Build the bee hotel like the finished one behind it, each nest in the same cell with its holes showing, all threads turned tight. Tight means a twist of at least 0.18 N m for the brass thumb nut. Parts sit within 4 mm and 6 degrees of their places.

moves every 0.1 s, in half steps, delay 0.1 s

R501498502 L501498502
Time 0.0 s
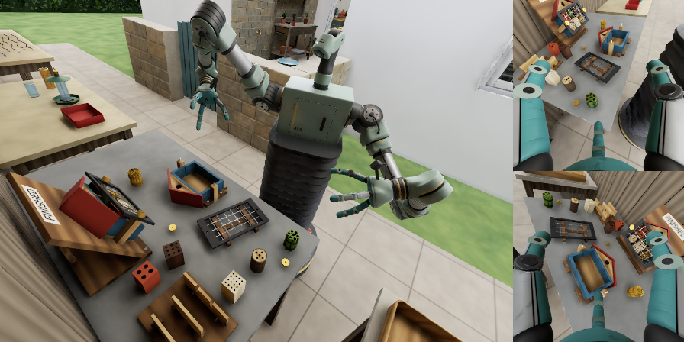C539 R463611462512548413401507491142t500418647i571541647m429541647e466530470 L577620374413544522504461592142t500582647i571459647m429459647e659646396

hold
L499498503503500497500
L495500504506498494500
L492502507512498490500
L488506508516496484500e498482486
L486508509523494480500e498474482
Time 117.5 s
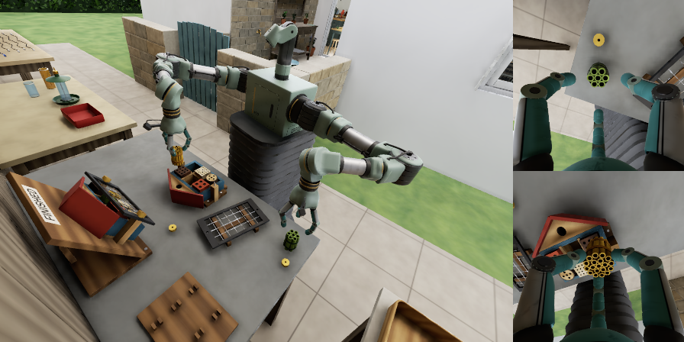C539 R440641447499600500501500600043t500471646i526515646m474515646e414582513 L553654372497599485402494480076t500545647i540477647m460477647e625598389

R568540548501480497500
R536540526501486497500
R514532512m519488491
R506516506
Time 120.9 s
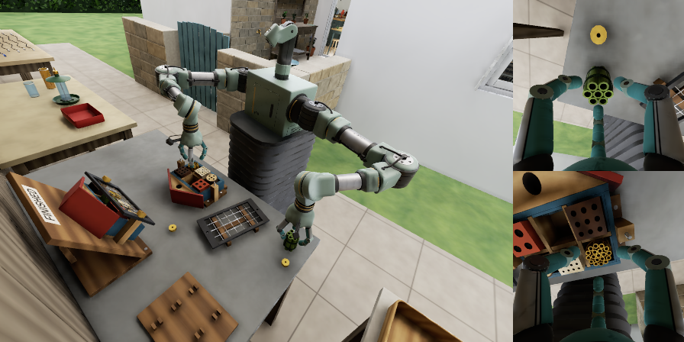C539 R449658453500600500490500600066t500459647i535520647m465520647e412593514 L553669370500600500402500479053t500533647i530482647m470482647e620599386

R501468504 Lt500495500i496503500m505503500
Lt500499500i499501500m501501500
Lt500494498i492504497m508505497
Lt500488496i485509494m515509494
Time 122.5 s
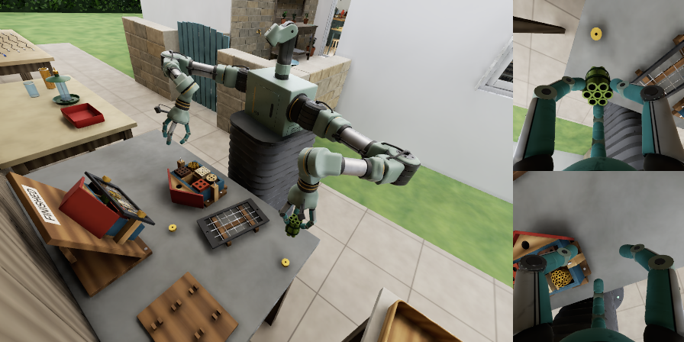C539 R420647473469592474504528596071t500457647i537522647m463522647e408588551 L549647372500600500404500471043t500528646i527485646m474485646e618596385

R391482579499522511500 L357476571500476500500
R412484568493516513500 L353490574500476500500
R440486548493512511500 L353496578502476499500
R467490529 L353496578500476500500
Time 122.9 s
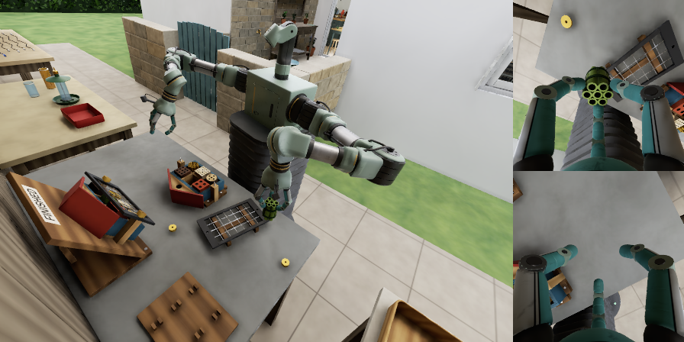C539 R401644485462590479514529595071t500457647i537522647m463522647e410587567 L526641382500600499409500459043t500528646i527485646m474485646e596589375

R487494512 L352498576501476502500
L351498574501476502500
L352498576501478502500
L355498578501478502500
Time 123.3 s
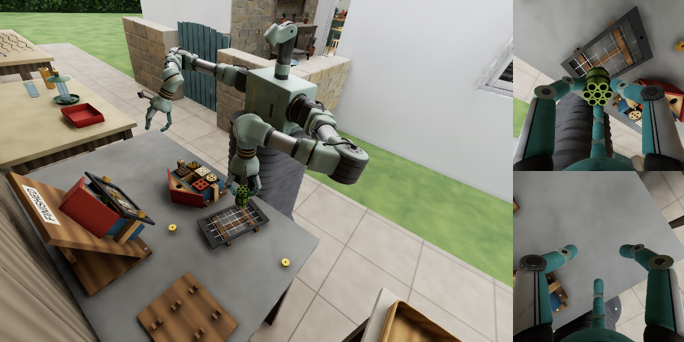C539 R396643489459588478516531594071t500457647i537522647m463522647e412588572 L502640394500600500415500447043t500528646i527485646m474485646e568587371

L358498583501478502500
L362498588501476502500
L367498597501476502500
L374498605501476502500
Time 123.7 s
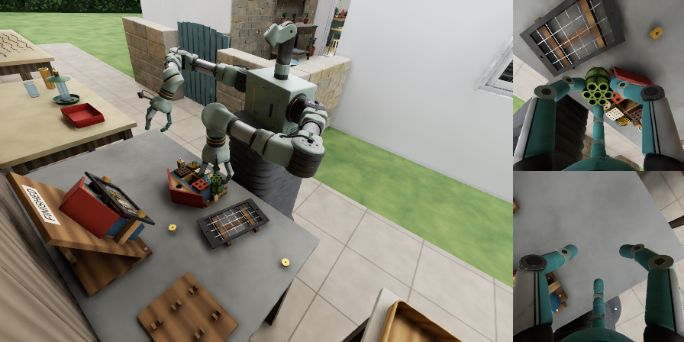C539 R396643489459588478516531594071t500457647i537522647m463522647e412588572 L478641406500600500422500437043t500528646i527485646m474485646e540587375

L386500612501478502500
L400508614501478502500
L424522598500482500500
L452538568500486500500
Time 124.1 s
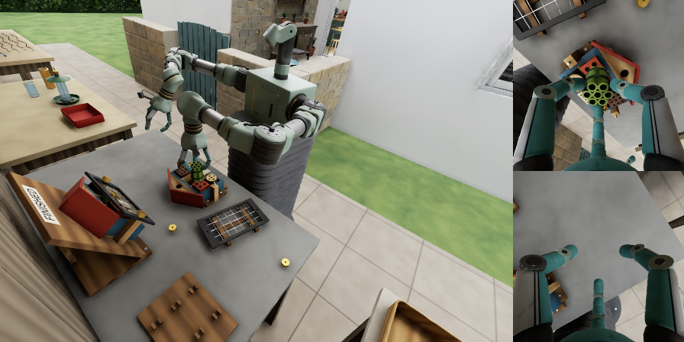C539 R396643489459588478516531594071t500457647i537522647m463522647e412588572 L457641424500600500431500427043t500528646i527485646m474485646e517588387

L477542534
L493532513501494502500i481510492m519510492
hold
L503504501
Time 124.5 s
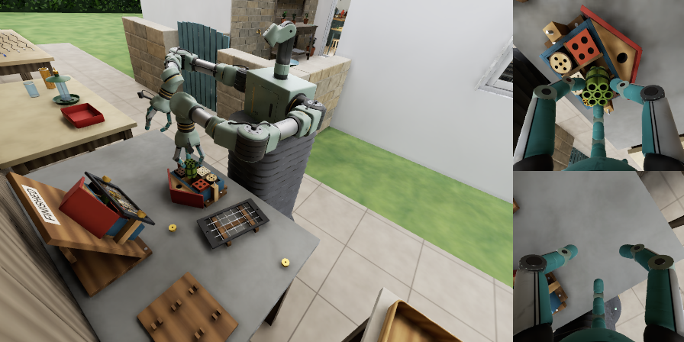C539 R396643489459588478516531594071t500457647i537522647m463522647e412588571 L450647433501600500436501423043t500528646i527485646m474485646e509593393

hold
hold
hold
hold
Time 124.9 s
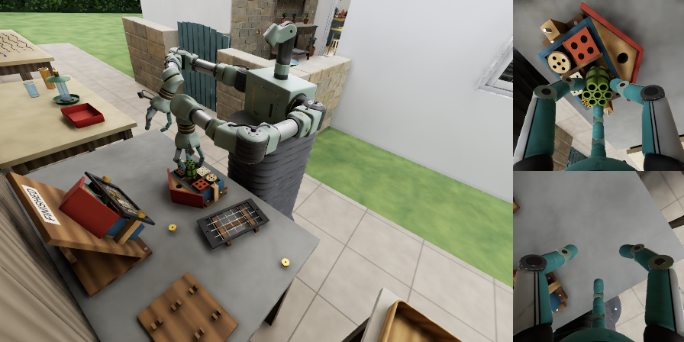C539 R396643489459588478516531594071t500457647i537522647m463522647e412588572 L450648433500600500437500422043t500528646i527485646m474485646e508593393

hold
hold
R504496499 L504498499
R505496496 L505498496
L507498496
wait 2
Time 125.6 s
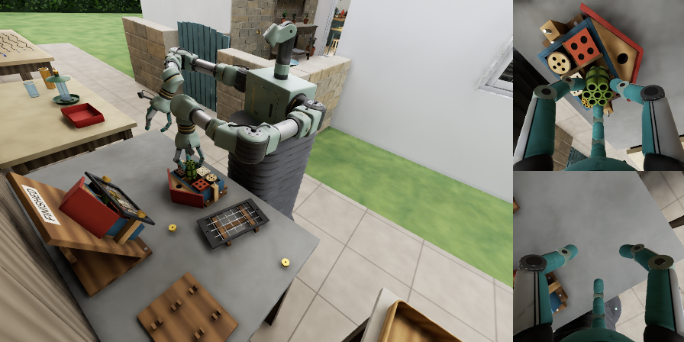C539 R397643489459588478516531594071t500457647i537522647m463522647e411588571 L451648432500600500437500422043t500528646i527485646m474485646e509593393

R504498499
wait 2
L502502499i480509492
L502512499499500503500
L502520499
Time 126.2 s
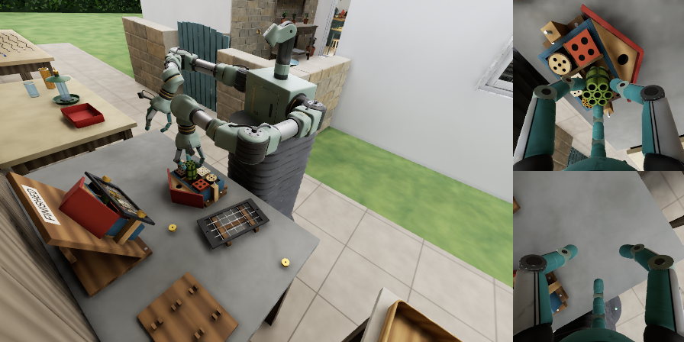C539 R397643489459588478516531594071t500457647i537522647m463522647e411588571 L451648432500600500437500422043t500528646i526484646m474485646e509593392

L503522501
L503524501500498500500
L503528501
L504536499
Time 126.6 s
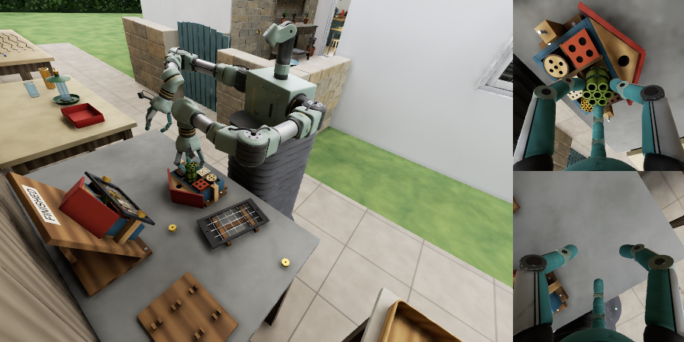C539 R397643488459588478516531594071t500457647i537522647m463522647e411588571 L451652432499600500437500422043t500528646i526484646m474485646e509596392

L504542499
L504546499
L504550499
L502540499
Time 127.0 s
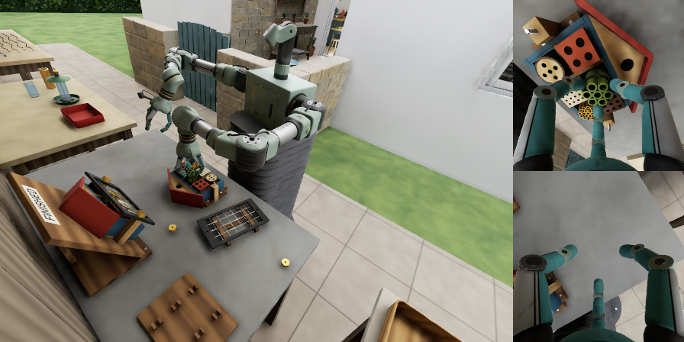C539 R397643488459588478516531594071t500457647i537522647m463522647e411588571 L451659432500600500438500422043t500528646i526484646m474485646e509600392

L502524499
L503508501
hold
hold
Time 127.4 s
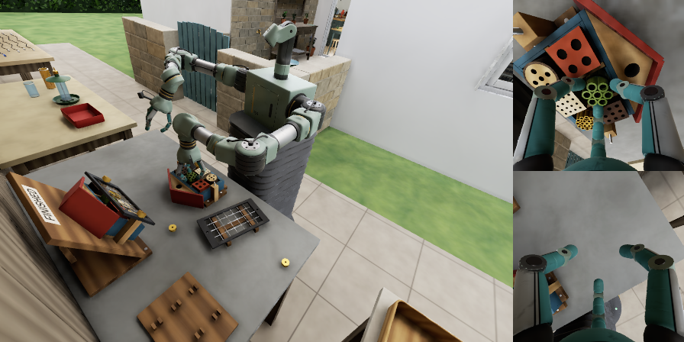C539 R397643488459588478516531594071t500457647i537522647m463522647e411588571 L451665432500600500438500422043t500528646i526484646m474485646e509604392

hold
hold
Lt500490496i486507495m514508494
Lt500497499i496502499m504502499
L504494499t500501500i501500500m499500500
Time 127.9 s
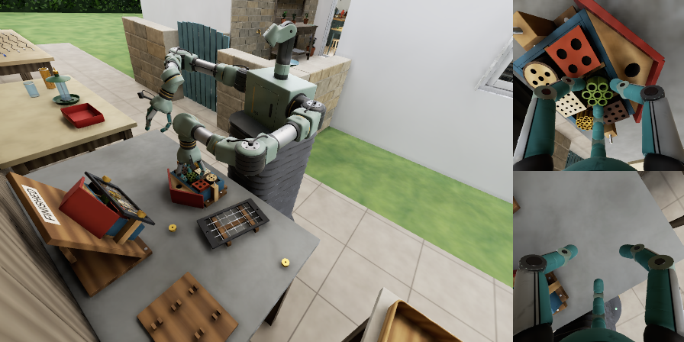C539 R397643488459588478516531594071t500457647i537522647m463522647e411588571 L451665432500600500438500422044t500528646i526484646m474485646e509604392

L504486499t500502500i502499500m498499500
L504462499t500503500i502498500m497499500
L506438494499502504500t500505500i503498500m497498500
L522426464491508518500t500513500i511494500m490494500
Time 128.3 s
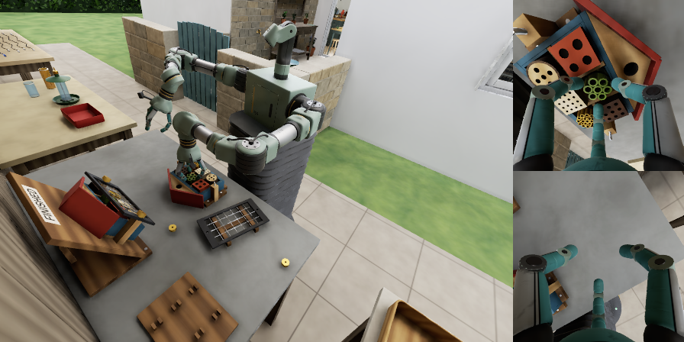C539 R397643488459588478516531594071t500457647i537522647m463522647e411588571 L451662432499600500438500422050t500531646i529482647m471483647e509603392

L542430426484512535500t500520500i517491500m484491500
L560452391473516548500t500525500i522488500m479488500e628486413
L572474376469516554500t500526500i524487500m476487500
L584490373468518544500t500526500i524486500m476486500
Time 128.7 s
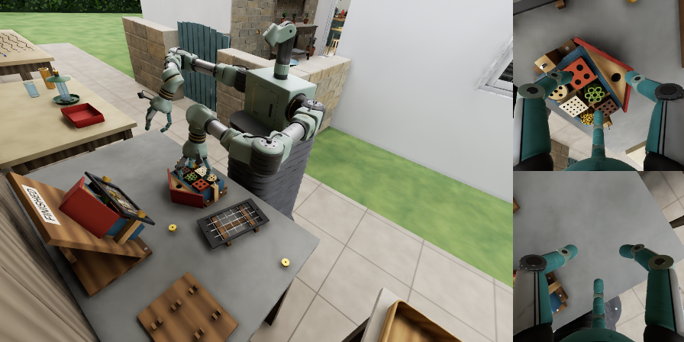C539 R397643489459588478516531594071t500457647i537522647m463522647e411588571 L456652420481598491434480427095t500556647i548472647m453473647e520596384

L595496376469516529500t500520500i519489499m480488499
L609500386479516500500m488493499
L621508399490516476500t500507499
L622524415499516465500
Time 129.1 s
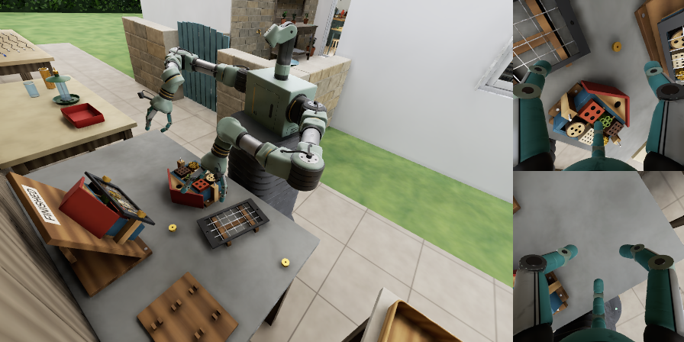C539 R397643488459588478516531594071t500457647i537522647m463522647e411588571 L471651400466592478432460438142t500580647i571459646m429459647e546597373

L616544428502514468500t500501500
L594554445502512479500
L571552461498510488500
L543534478
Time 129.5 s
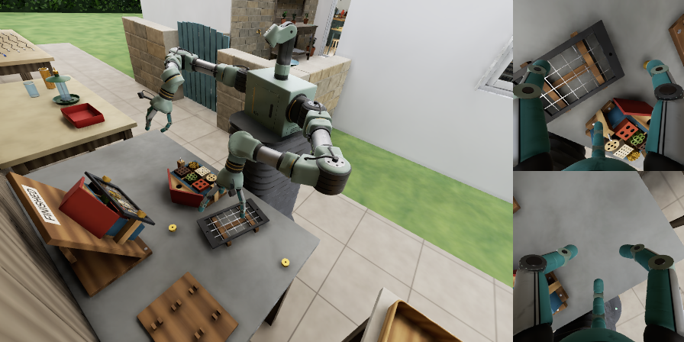C539 R397643488459588478516531594071t500457647i537522647m463522647e411588571 L490658388480596481422473444142t500582647i571459646m429459647e564597370

hold
hold
hold
hold
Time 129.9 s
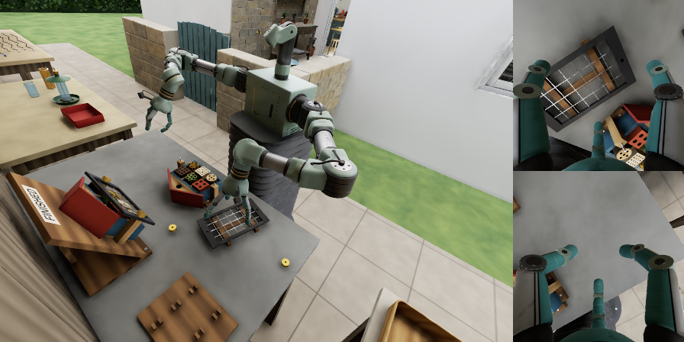C539 R397643488459588478516531594071t500457647i537522647m463522647e411588571 L493662386481596481420473446142t500582647i571459646m429459647e569599370

hold
L503498501
hold
L501498504
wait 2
L501498502
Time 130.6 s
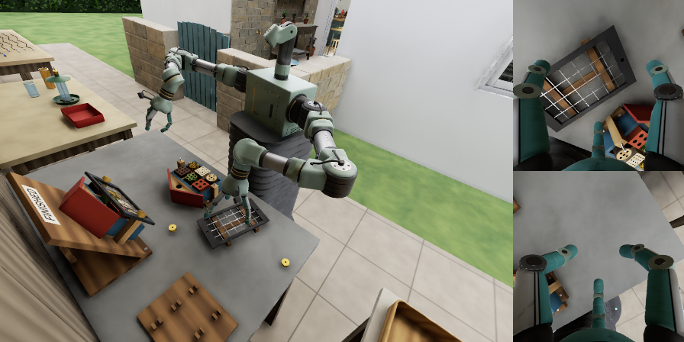C539 R397643488459588478516531594071t500457647i537522647m463522647e411588571 L493662387481596481420473446142t500582647i571459646m429459647e569599370

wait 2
Lt500502499i501499499m499499499
Lt500509495i508496496m492496496
Lt500518488i516491489m484491489
Lt500523484i521488485m479488485
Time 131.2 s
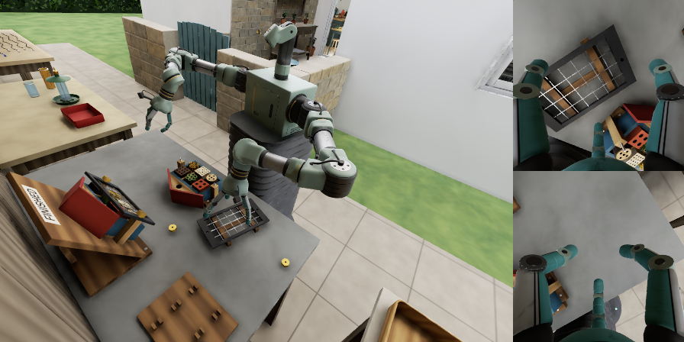C539 R397643488459588478516531594071t500457647i537522647m463522647e411588571 L493662387481596481420473446142t500591641i578455642m422455643e569599370

Lt500518485i517490486m483490485
Lt500510491m490494491
hold
Lt500501499m498499498
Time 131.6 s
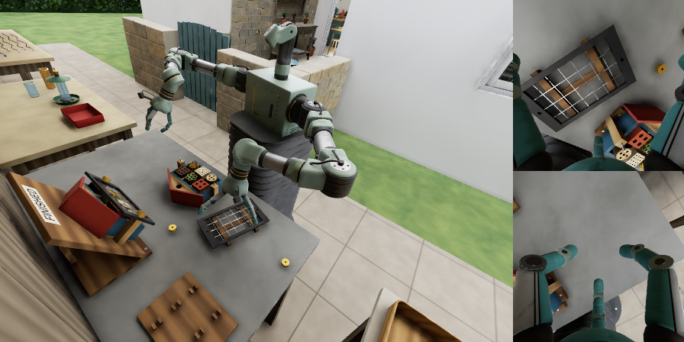C539 R397643488459588478516531594071t500457647i537522647m463522647e411588571 L493662387481596481420473446142t500609627i594446630m406446630e569599370

hold
L497512497505500496500t500495504i495503503m505503503
L488536487515500487500m505503503
L479560481524500476500t500495504i495503503m505503503
L476578476530502468500t500494505i495503504m505503504
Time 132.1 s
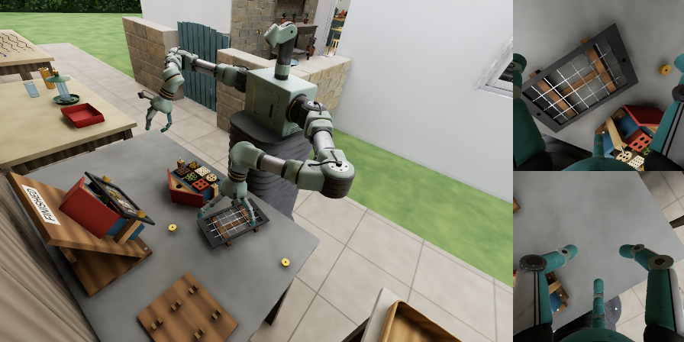C539 R397643488458588478516531594071t500457647i537522647m463522647e411588571 L492665386485598485419479445142t500605630i589449633m411449633e568600370

L479582479528502470500i495503504m505503504
L488576487519500481500t500495504
L496556495t500495504i495503504m505503504
R503496503498500501500 L502532499t500496504i496502504m505503504
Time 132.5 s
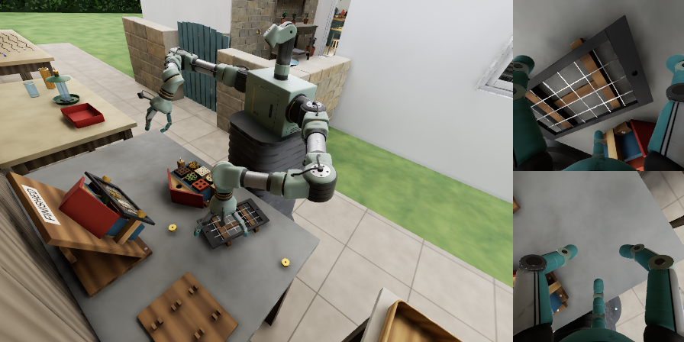C539 R397643488459588478516531594071t500457647i537522647m463522647e411588571 L489678383500600500417500444142t500599635i584452637m416452637e558605371

Lt500496503i496502503
R503496501 Lt500495503i495503503m504502503
Lt500494504i494503504m504502503
Li496502503m504502503
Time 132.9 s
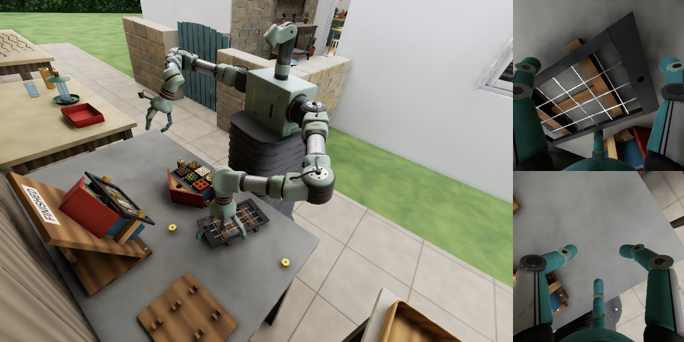C539 R397643488458588478516531594071t500457647i537522647m463522647e412588571 L489681383500600500418500443142t500593640i578455641m421454641e558608371

Lt500496503m504502503
Lt500496503i501500500m500501500
Lt500496502m500500499
Lt500495502
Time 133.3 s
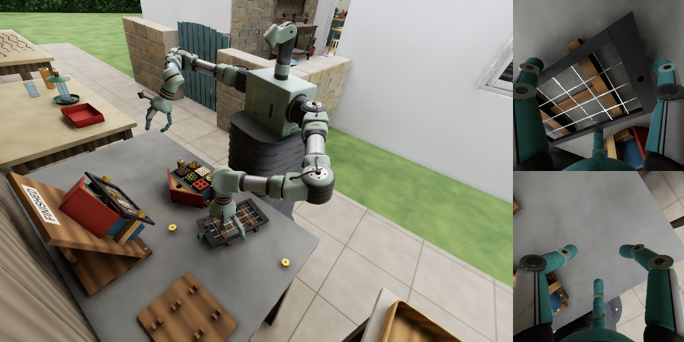C539 R397643488458588478516531594071t500457647i537522647m463522647e411588571 L489681383500600500418500443142t500588644i578455643m423456643e558608371

Lt500496502m500499500
Lm498499499
Lt500498501m498499499
hold
Lt500498501
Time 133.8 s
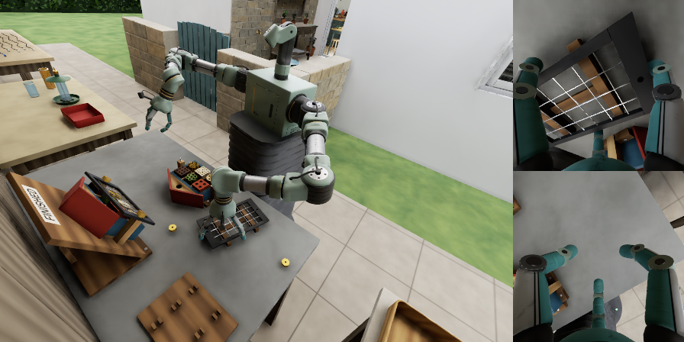C539 R397643488458588478516531594071t500457647i537522647m463522647e411588571 L489681383500600500418500443142t500582646i578455643m421455641e558608371

Lt500499500
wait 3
Lt500499500i490506505m508504504
Lt500502500i495503503m503501502
Lt500501500i498500500m501500500
L501494502t500501499i495502502m503501501
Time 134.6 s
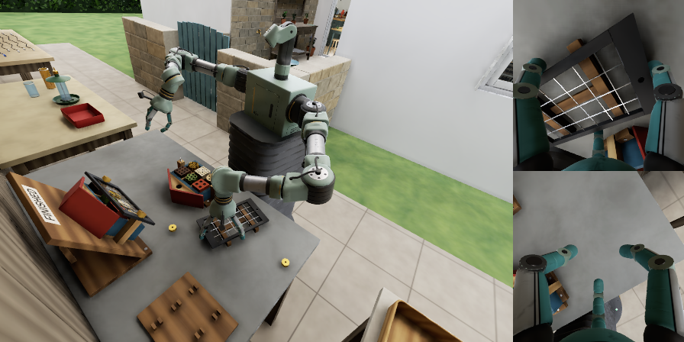C539 R397643488458588478516531594071t500457647i537522647m463522647e411588571 L489681383500600500418500443142t500582646i575458644m422456642e558608371

L501488502t500493502i485507506m512507506
L503464501500502500500t500486504i477513508m521512508
L503434501500506500500t500485504i475513507m523512508
L503394501500522500500m524510507
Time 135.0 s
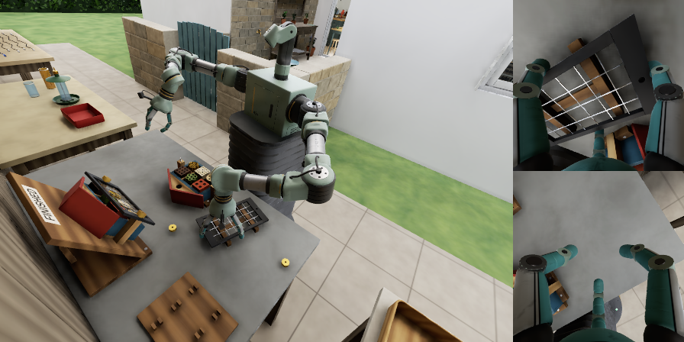C539 R397643488459588478516531594071t500457647i537522647m463522647e412588571 L489679383500600500417500444142t500579647i572461646m423458643e558607371

L497366509500540500500i476510506
L481360533500554500500
L460376565500560500500i476509506m524509507
L437414600501562497500i476508506
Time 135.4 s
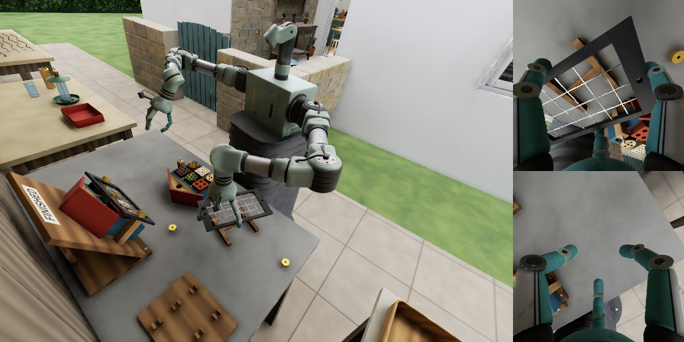C539 R397643488458588478516531594071t500457647i537522647m463522647e412588571 L488659385499600500407499463142t500577648i572462646m424459643e558596371

L421450622501562497500
L414478634499564498500
L412492639500562500500
L412496639501562502500
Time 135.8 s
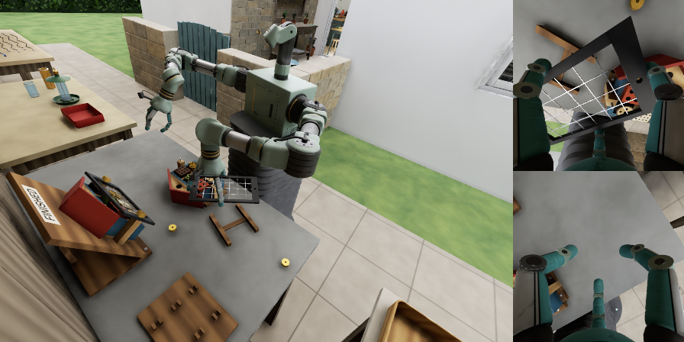C539 R397643488459588478516531594071t500457647i537522647m463522647e411588571 L475650404500600500400500498142t500577648i572461646m424459643e542588375

L412498639503562501500i475507506m524508507
L414498638503562501500
L413500637500562500500
L418506631500560500500t500490502m525507507
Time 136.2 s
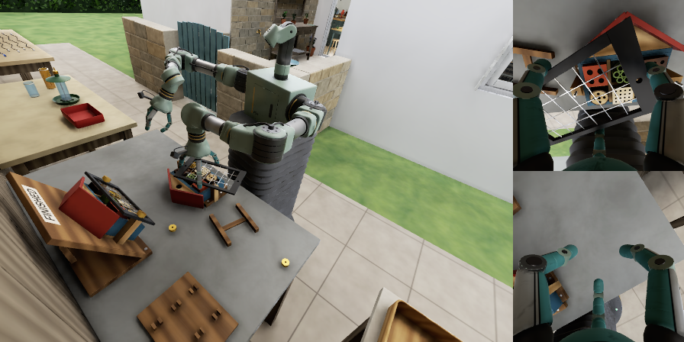C539 R397643488458588478516531594071t500457647i537522647m463522647e412588571 L458650429500600500407500537142t500576648i571461646m424459643e515586388

L424516618500556500500
L447530586501544502500
L468540552501532502500
L488536523501518502500i475506506m525507508
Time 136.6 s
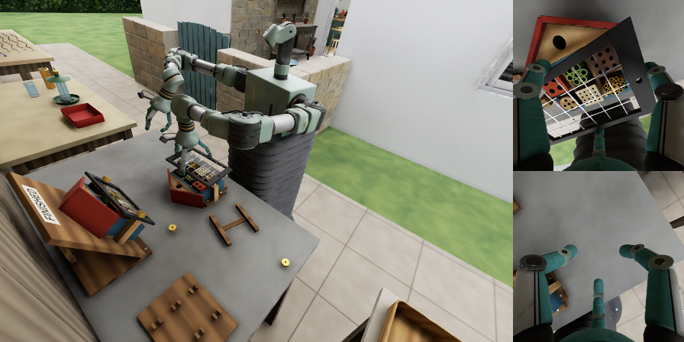C539 R396643489459588477516532593071t500457647i537522647m463522647e412588571 L447654444501600500419500559142t500576648i572461646m424458643e503587399

L499524509
L501510502501504502500
Lm527507508
L503498501
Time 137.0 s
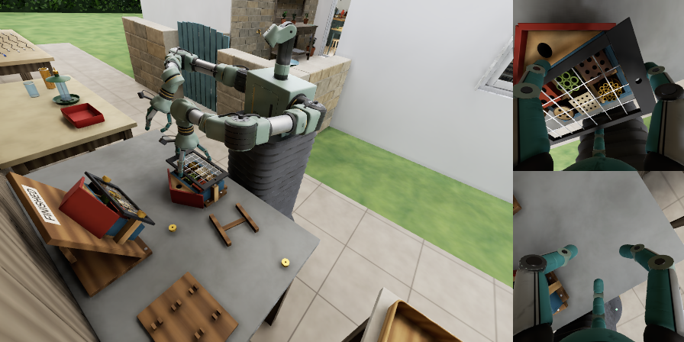C539 R397643488458588478516531594071t500457647i537522647m463522647e411588571 L446658446500600500423500564142t500576648i571460646m423458643e500590402

Lt499492502
Lt499492502i475507506
Lt499493502
Lt499493502
Lt499493502m527507508
L504496499t499493502
Lt499493502
Lt499493502
L504496499t499493502i474506506m528506508
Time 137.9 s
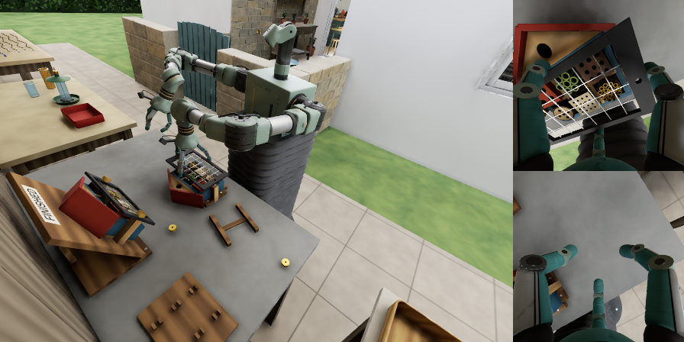C539 R397643488459588477516531594071t500457647i537522647m463522647e411588571 L446658446500600500423499564142t500576648i571460646m424457643e500590401

Lt499493502
Lt499494502
Lt499494502
L503500501499500498500t499494502
L499508503499500496500t499494502
L499510503500502494500t499494501
L499508503t499494501
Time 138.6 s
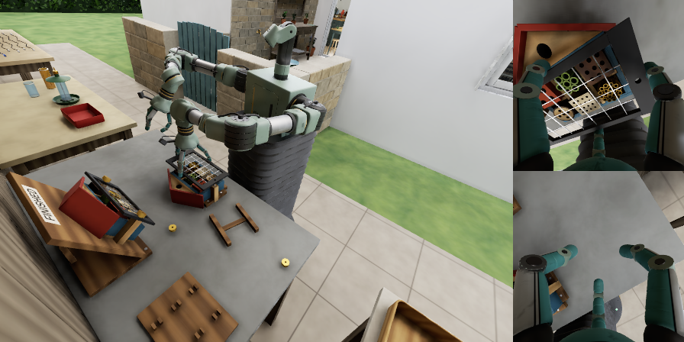C539 R397643488459588477516531594071t500457647i537522647m463522647e411588571 L446659446501600500423501564142t500576648i571459646m424457643e500590402

Lt499494501m528507508
Lt499495502i474505506
Lt499495502m529507508
Lt499495502
Lt499495501
Lt499495501i473505506
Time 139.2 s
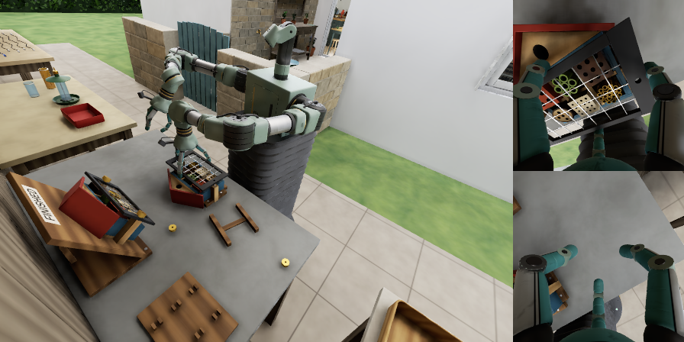C539 R397643488459588477516532594071t500457647i537522647m463522647e411588571 L445660446503600501424502565142t500576648i572459646m424457643e499591403

L502500499t499495501
L502504499t499495501
L504506499t498496501m529506508
L504508501t498496501
L504510501t498496501
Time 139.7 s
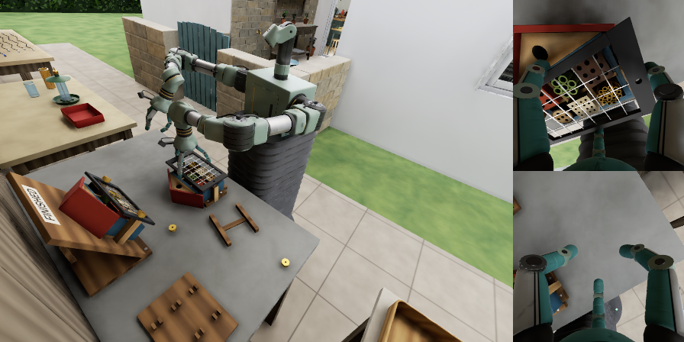C539 R397643488459588477516532594071t500457647i537522647m463522647e411588571 L445661446502600501424501565142t500576648i572459646m424457643e499591403

L504512501t498496501m530506508
L503512501t498496501
L503514501t498496501
L503514501t498496501
